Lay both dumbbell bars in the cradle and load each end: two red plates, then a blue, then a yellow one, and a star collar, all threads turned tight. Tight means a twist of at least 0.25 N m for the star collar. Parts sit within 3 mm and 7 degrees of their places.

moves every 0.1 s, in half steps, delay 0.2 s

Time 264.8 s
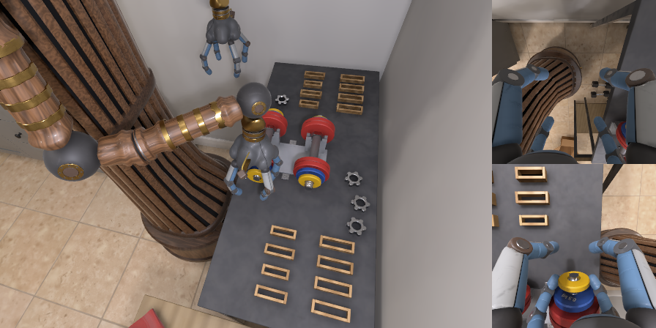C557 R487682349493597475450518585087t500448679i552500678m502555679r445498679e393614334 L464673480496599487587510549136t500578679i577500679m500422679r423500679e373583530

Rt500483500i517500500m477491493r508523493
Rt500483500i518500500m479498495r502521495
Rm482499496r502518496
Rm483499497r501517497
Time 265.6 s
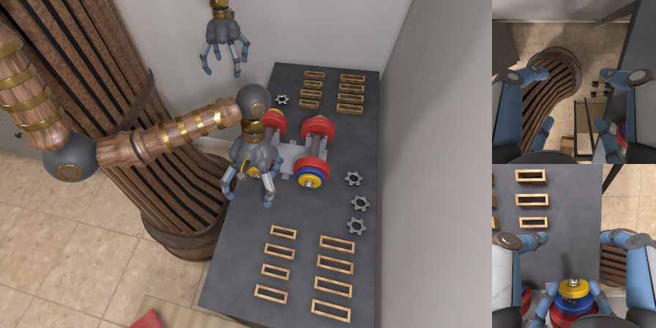C557 R487682348493597475450518585125t500423679i577500679m491567677r432510677e393614333 L463673479496599487587510549136t500578679i577500679m500422679r423500679e373583530

Rm491505500r497506501
Rm493506500r496504501
Rm494508501r494503501
Rm496509500r494501500
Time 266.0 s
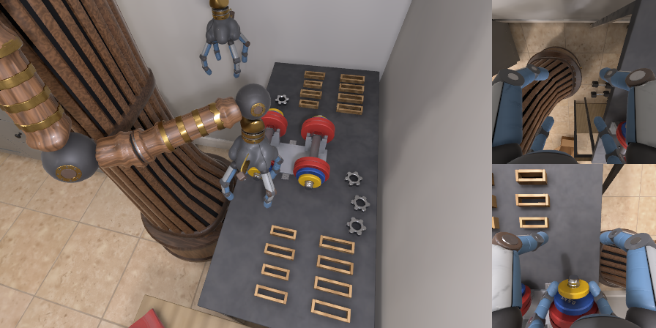C557 R487682348493597475450518585126t500423679i577500679m490569678r430510678e393614333 L463673479496599487587510549136t500578679i577500679m500422679r423500679e373583530

Rm497509500r494500500
Rm498509500r494499500
Rm499509500r494498500
Rm500509500r495498500
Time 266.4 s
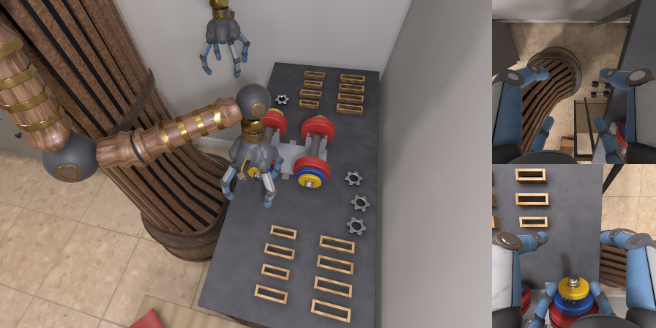C557 R487682348493597475450518584131t500423679i577500679m491573679r425508679e393614333 L463673480496599487587510549136t500578679i577500679m500422679r423500679e373583530

Rm500507499r496501499
Rm501505499r498500499
Rm502502499r499499499
Rm503500500r500498500
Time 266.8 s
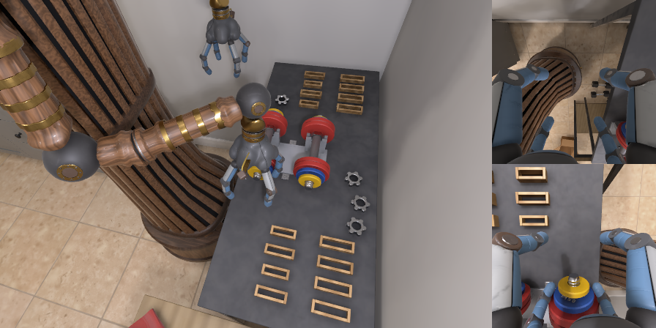C557 R487682349493597475450518584139t500423679i577500679m494581679r420506679e393614334 L463673480496599487587510549136t500578679i577500679m500422679r423500679e373583530

Rm503499500r501497500
Rm504498500r502496500
Rm503496500
Rm502496500
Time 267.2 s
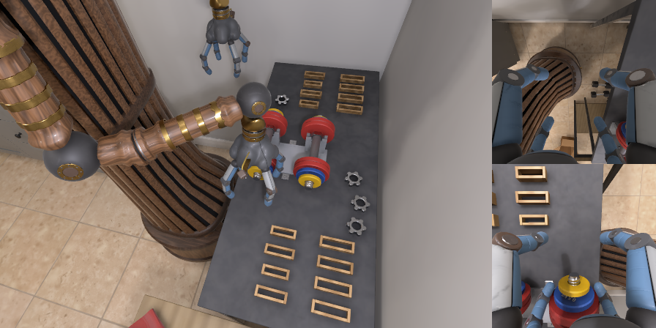C557 R487682349493597475450518585139t500423679i577500679m497582679r420503678e393614334 L464673480496599487587510549136t500578679i577500679m500422679r423500679e373583530

R497500497
Rr501499501
hold
hold
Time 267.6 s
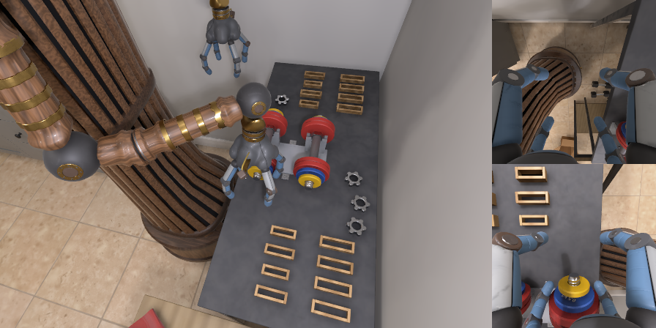C557 R487682349493597475450518585136t500423679i577500679m500578679r422501678e393614334 L464673480496599487587510549136t500578679i577500679m500422679r423500679e373583530

R496488495t500504500i494500500m500494500r506500500 L512502492502504493500t500495499i495500500m500506500r506500500
R493474492500502500500t500510500i488500500m500488500r511500500 L529506485502510485500t500490499i489500500m500512500r511500500
R485454495503512495500t500512500i488500500m500488500r512500500 L554514474505520472500t500489500i488500500m500512500r512500500
R479438497507526486500t500511500i488500500m500488500r512500500 L577520464508528461500t500488500i488500500m500512500r512500500
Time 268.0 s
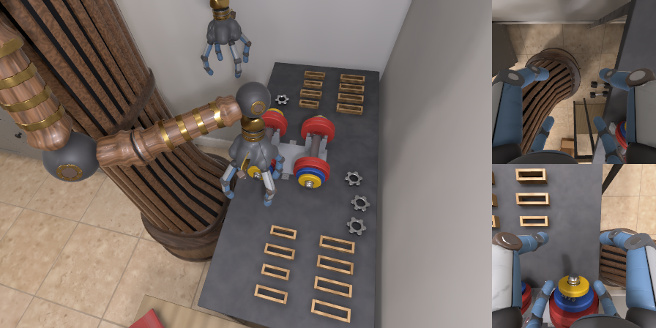C557 R487680348493597475450518585131t500425679i575500679m500575679r425500679e393614333 L466673479499599487588507547130t500575679i575500679m500425679r425500679e373583530

R485442495513550478500t500512500i488500500m500488500r512500500 L592522456514534453500t500489500i488500500m500512500r512500500e530520498
R504460489519574473500t500512500i488500500m500488500r512500500 L595522454519540449500t500488500i488500500m500512500r512500500e530524492
R538480480525586470500t500503500i499500500m500498500r502500500 L598524454526548448500t500499500i498500500m500501500r501500500e539526493
R568492472529590472500t500505499i493500499m500493499r508500499 L596524455533554447500t500495499i493500498m500507499r507500499e547528493
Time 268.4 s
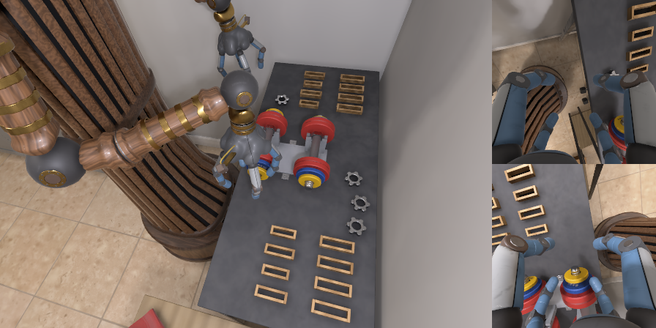C557 R484669348500599483478517596101t500440679i560500679m500560679r440500679e387612329 L484678471526596492594477526101t500560679i560500679m500440679r440500679e379586530

R584498469534590475500t500503500i498500500m500498500r503500500 L595524457541558450500t500498500i497500500m500502500r502500500e553532491
R587500469537588478500t500505500i495500500m500496500r505500500 L589524459548562455500t500496500i495500500m500505500r505500500e559534488
R586500467539588481500t500502500m500498500r503500500 L579520463554560461500t500496501m500503501
R581500468544588483500t500507498i489500498m500489498r512500497 L567518468553554467500t500495499i493500498m500508498r508500498
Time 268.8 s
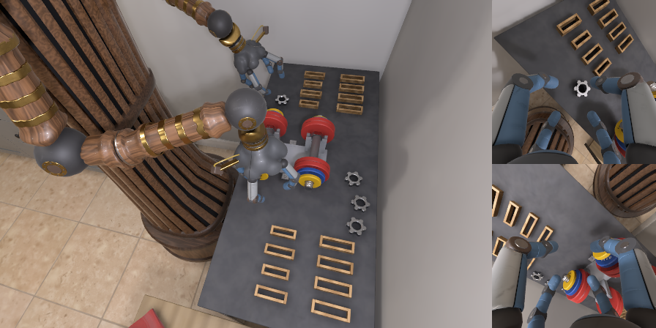C557 R500667342514599501545492589088t500446679i554500678m500554678r446500679e386614337 L506683462557582499580445477090t500555678i554500678m500446678r446500679e390593529

R579504468546586486500t500501500i499500500m500499500r502500500 L548512476541542474500t500499500i499500500m500501500r502500500
R577510470549584492500m500500501r498500501 L529506485527526485500t500500501
R576520471554582498500t500497501r495500501 L512502495512512492500t500501501
R573528474558580502500 L503500497503504497500
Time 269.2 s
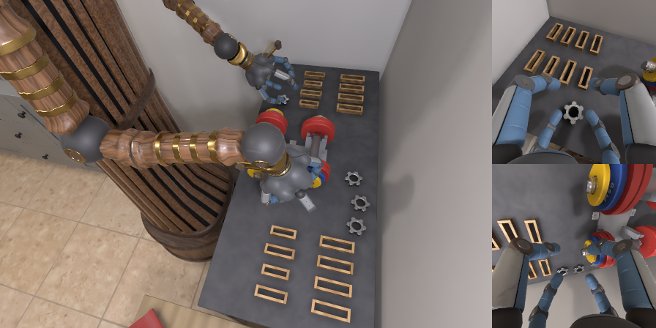C557 R519668336531593519587464535079t500450678i549500678m500549678r453500678e395616347 L520686456573568501551446433082t500551678i550500678m500450678r450500678e403599526

R571532475562578507500r499500500 Lr499500500
R571534475562578510500
R568534475561574515500e590484527
R565534477564570521500e606474527
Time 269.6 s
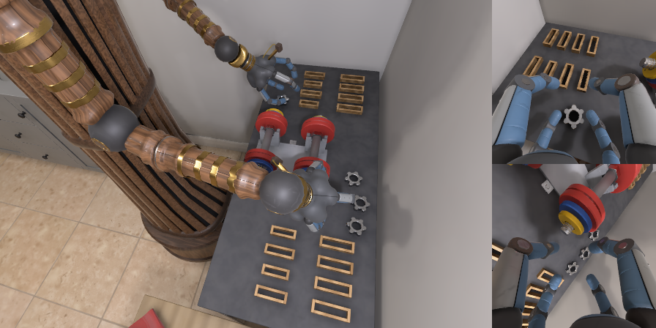C557 R536674331544582536588469463084t500448679i552500678m500552679r449500679e410615353 L521687455574567501548447430084t500552679i551500679m500448679r449500679e404599526

R565534483568568526500
R565532480569564530500
R562530480566560530500 L497500500
R558526481559556528500
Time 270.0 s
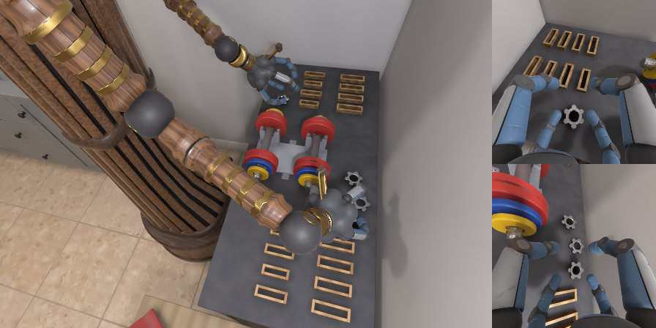C557 R551681326554569549556514418084t500448679i552500678m500552679r448500679e433610358 L522687455574567501548447430084t500552679i551500679m500448679r448500679e404599526

R542520487545544521500 L497498500
R525510492527528513500
R507504496511512506500
R500500500
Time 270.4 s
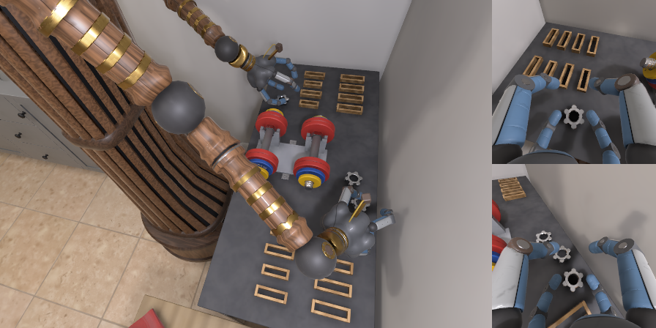C557 R563686322561557554519556419084t500448679i552500678m500552679r448500679e452601352 L522687455574567501548447430084t500552679i551500679m500448679r448500679e404599526

R497500503498500501500
hold
hold
R497506500 L499506498
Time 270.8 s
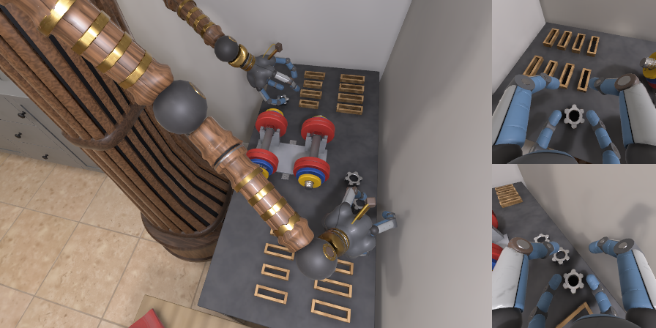C557 R564686322562557554515558420084t500448679i552500678m500552679r448500679e454599351 L521687455574567501548447430084t500552679i551500679m500448679r448500679e404599526

R497514500 L497514500
R498524501 L497526500
R498528501 L497534500
R498524501 L497528500
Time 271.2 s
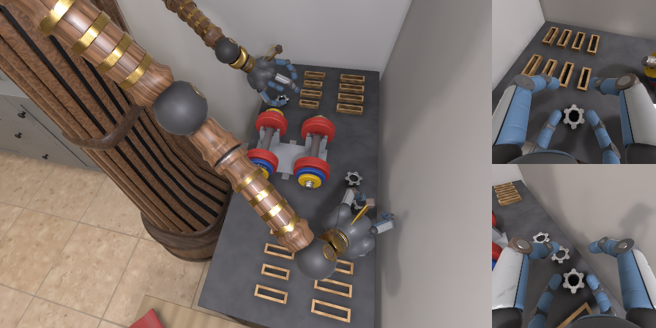C557 R564689322562557554515558420084t500448679i552500678m500552679r448500679e454599350 L521689455574567501548447430084t500552679i551500679m500448679r448500679e404600525

R497516500 L497516500
L498506501
hold
hold
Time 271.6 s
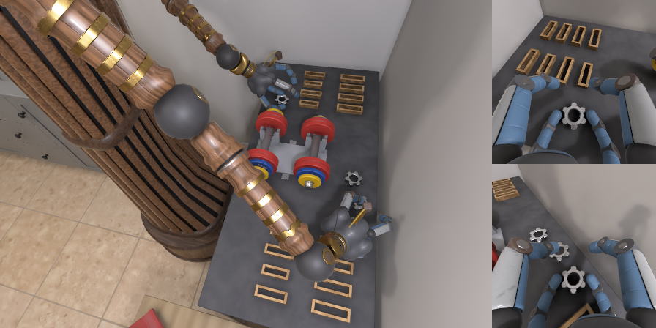C557 R564694323562557554516558420084t500448679i552500678m500552679r448500679e456598346 L521694455574567501548447430084t500552679i551500679m500448679r448500679e405601523

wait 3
R498498501
L496498498
hold
hold
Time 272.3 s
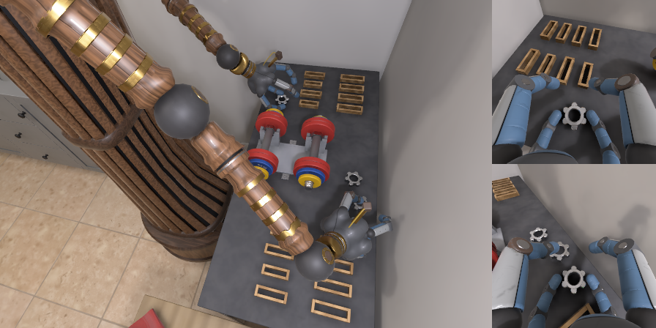C557 R564694323562558554515558420084t500448679i552500678m500552679r448500679e456598346 L521694455574567501548447430084t500552679i551500679m500448679r448500679e405601523

hold
R496502498t500505500i495500500m500494500r506500500 L496502501t500493499i495500500m500505500r505500500
R495506497t500511500i490500500m500488500r511500500 L492504499t500488499i489500500m500511500r511500500
R493506495t500512500i489500500m500488500r512500500 L490506498t500487500i488500500m500511500r511500500
R493506495t500512500i489500500m500488500r512500500 L492506499t500489500i488500500m500512500r512500500
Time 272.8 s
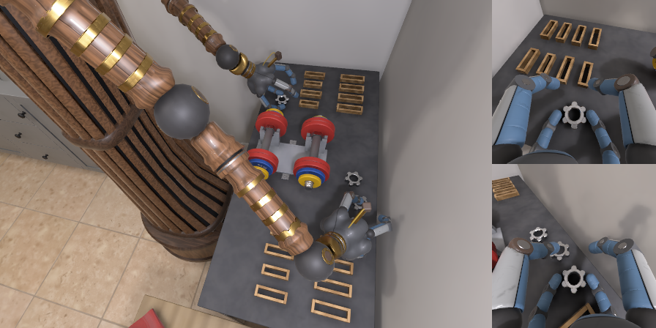C557 R563694323562558554515558420078t500451679i550500679m500549679r451500679e456598346 L521695456574567501548447430079t500548679i549500679m500450679r450500679e405601523

Rt500512500i489500500m500487500r512500500 L494504500t500489500i488500500m500512500r512500500
Rt500505500i489500500m499500499r499501499 Lt500495500i494500500m499512500r504500500
Rt500505500i495500500m498502499r497502499 Lt500495500i495500500m498500499r498499499
Rt500503500i495500500 Lt500499500i498500499m498505498r506498498
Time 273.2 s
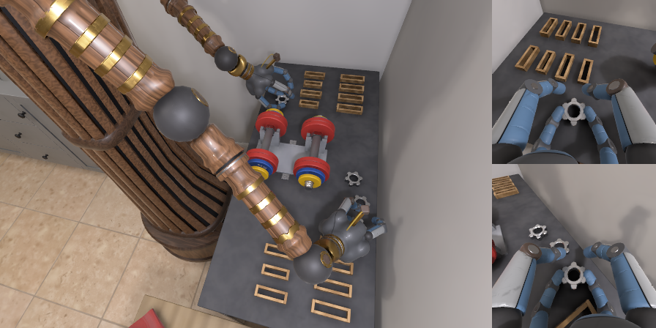C557 R563696322562558554515558420052t500467679i536500679m502538681r461497680e456598344 L520696455574567501548447430052t500533679i535500679m502461680r461502680e404601523

Rt500503499i498500499m498491498r509502498 Lt500497498i494500497m498509496r512497496
Rt500504498i494500497m499486497r513502497 Lt500497498i494500497
Li494500498m498511497r512497497
Li497500499m496509497
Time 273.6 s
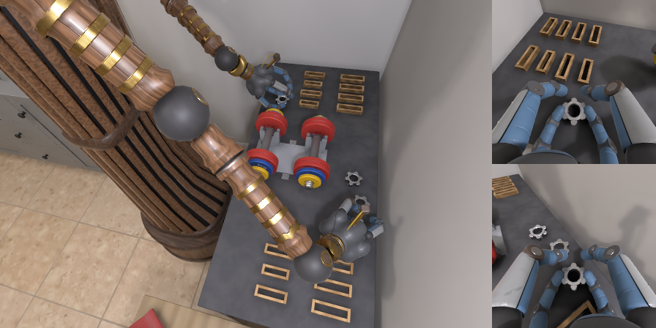C557 R563696322562558554515558420049t500470678i531500678m502539679r460498679e456598344 L520696455574567501548447430047t500530678i530500677m503463679r462503679e404601523

Lt500499500r509496497
hold
hold
R497496500
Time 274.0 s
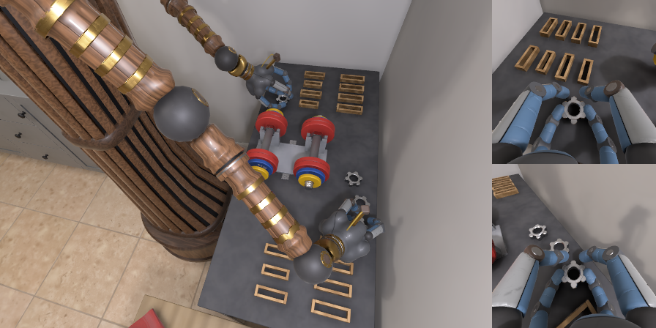C557 R563696322562558554515558420043t500473677i527500676m505535679r463496679e456598344 L520696455574567501548447430044t500528677i526500676m505464679r464504679e404601523

R497488500 L497492500
R497480500499498498500 L497484500
R491468502492490494500 L497472500
R483460505482480486500 L497464500496496501500
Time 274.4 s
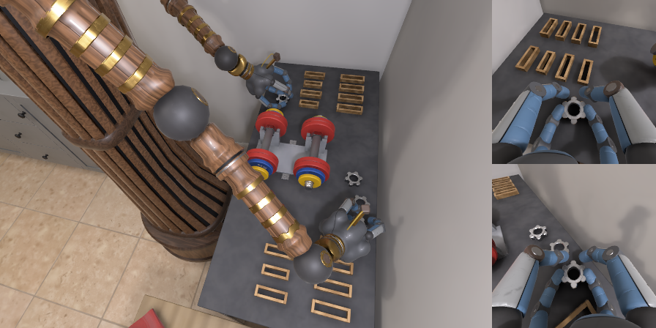C557 R563694322562558554516558420043t500473677i527500676m505535679r463496679e456598345 L520695455574567501548447430044t500528677i526500676m505464679r465504679e404601523

R470464508466464474500 L496462498484488506500
R458476510453450462500 L497462497470478511500
R451484511443440454500 L496466495459468514500
R450488512441436451500e445526511 L496470493452460518500
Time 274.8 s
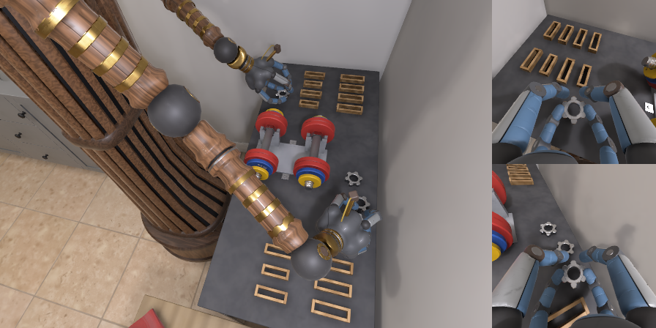C557 R558687323559560554539537416042t500473677i527500676m505535679r463495679e450602351 L519688455572569499554443438044t500528677i526500676m505464679r465504679e403599525

R448490511442432452500e447524506 L496470493448458519500
R447492509443432454500e443522499 L496470493448460519500
R444494509445430452500e442520495 L495470494449460521500
R443496510445428452500e444516494 L495466494452462524500
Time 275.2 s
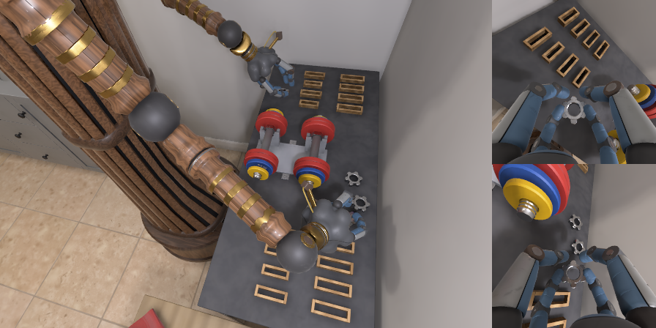C557 R547685325554564554580482442042t500473677i527500676m505534679r463495679e437608354 L518682453563577492575437480044t500528677i526500676m505464679r465504679e398599524

R441498509446428454500 L495462494453466531500
R441498509448426453500m495492497 L495458491455470540500e513510491
R441498509451424453500r509505497 L493460483459478547500e530518482
R441498509452424454500 L490464474461486550500e544526475
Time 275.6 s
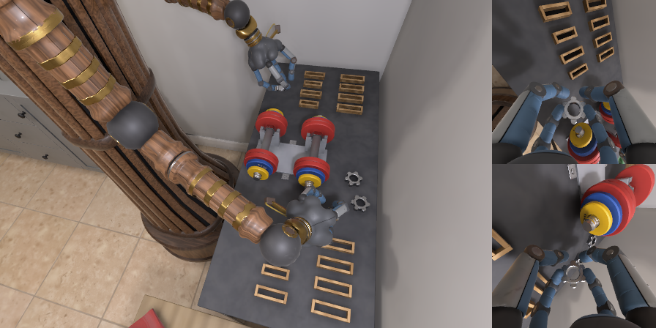C557 R535685327548570554580441505041t500473677i527500676m505534679r463495679e423613352 L517675452550584479586455523044t500528677i526500676m505464679r465504679e396598523

R440498507453422456500 L485482468464496556500
R441498506453422456500 L484504464468502560500
R453498504455420455500 L489532472472502562500
R467498502459420456500 L495552483476500564500
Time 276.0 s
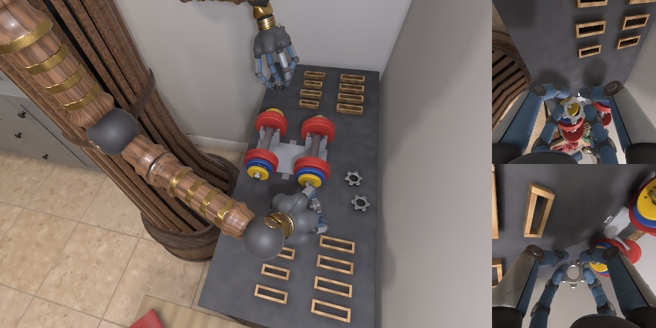C557 R522685329541574553536433565041t500473677i527500676m505534679r463494679e410615351 L514670445518589457592500539044t500528677i526500676m505464679r465505679e404603518

R497498497464424459500 L498560489482498558500
R522500491467430462500 L499560490487496552500
R533502498472440468500 L497554487490496540500m495508497
R531508505479452476500 L493544483495498528500
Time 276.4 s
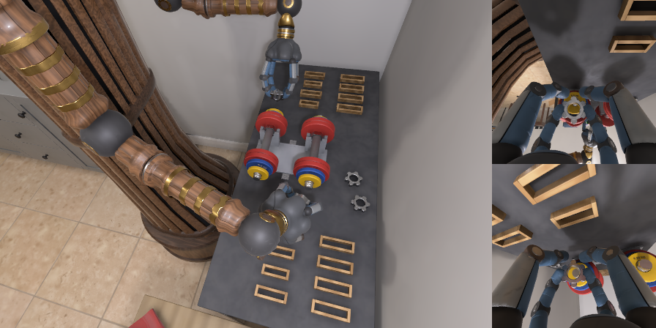C557 R518685329535578552472456585041t500473677i527500676m505534679r464494679e406615350 L512680441480579443581546536043t500528677i526500676m505465679r465505679e421612500

R521510511485470483500 L490528482501500513500
R510508515493488492500 L491514487
R499506511 L493506492
R500500506500500500500 L496500498500500500500
